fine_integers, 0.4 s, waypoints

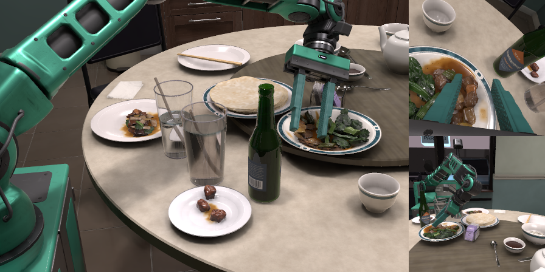R 851 142 84, -30 -67 -68, -94 9 33, 50. Camera 541 -751 589, 9 87 -49, 99 -13 -4
85132,14171,8353,16878,-16193,3498,4965

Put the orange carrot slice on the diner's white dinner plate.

85302,13927,8315,18463,-14602,3866,4965
